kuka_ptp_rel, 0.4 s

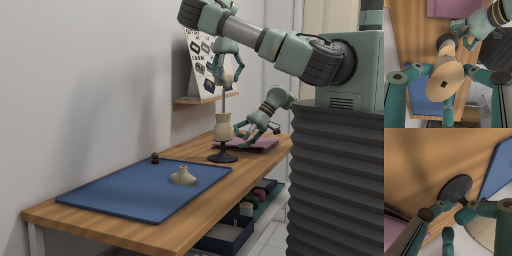R joints 46 19 -58 114 -156 91 157, 456 73 890, 22 60 -77, 27 72 64, 10, tips 0 0 147, 16 10 108, -17 10 108. L joints 117 31 -96 99 -105 115 -92, 476 138 1141, 1 0 -100, -50 -86 0, 57, tips 0 36 146, 32 -19 146, -33 -19 146. Torso joints 380. Base. Camera -539 1095 1228, 77 -61 -19, -62 -78 -1

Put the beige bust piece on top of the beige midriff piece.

L: PTP_REL {A1 -0.76, A2 0.15, A3 0.06, A4 0.81, A5 -0.30, A6 -0.71, A7 0.96}
L: GRIP(42.6)
